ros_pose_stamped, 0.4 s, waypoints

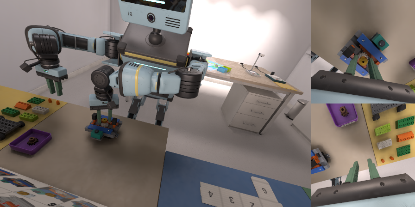R 423 -370 141, 0 0 -100, -8 -100 0, 27. L 454 -121 81, 0 0 -100, 53 -85 0, 31. Base. Camera 923 126 514, -85 -7 -52, -18 97 17
right_pose: {position: {x: 0.4231, y: -0.3700, z: 0.1412}, orientation: {x: -0.999, y: 0.038, z: -0.001, w: 0.000}}
right_gripper: {position: 0.0273}
left_pose: {position: {x: 0.4543, y: -0.1206, z: 0.0807}, orientation: {x: 0.962, y: 0.274, z: -0.003, w: 0.001}}
left_gripper: {position: 0.0312}
base: {forward: 0.0000, left: 0.0000, turn_left: 0.000}

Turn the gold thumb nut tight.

right_pose: {position: {x: 0.4232, y: -0.3693, z: 0.1412}, orientation: {x: -0.999, y: 0.037, z: -0.002, w: 0.004}}
left_pose: {position: {x: 0.4542, y: -0.1206, z: 0.0808}, orientation: {x: 0.756, y: 0.654, z: -0.002, w: 0.001}}
base: {forward: -0.0001, left: 0.0002, turn_left: 0.000}
